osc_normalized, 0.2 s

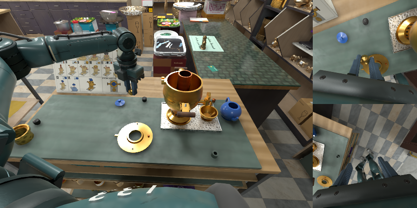R 336 -288 312, -1 0 -100, -57 -82 0, 72. L 497 314 166, 1 2 -100, -19 -98 -2, 24. Base. Head 23 44. Camera 105 32 543, 66 28 -70, 39 -92 0

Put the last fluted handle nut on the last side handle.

[0.000, 0.000, 0.000, 0.000, 0.000, 0.000, -0.31, -0.028, -0.257, 0.145, -0.005, -0.005, 0.530, 0.65, 0.000, 0.000, 0.000, 0.000, 0.000]
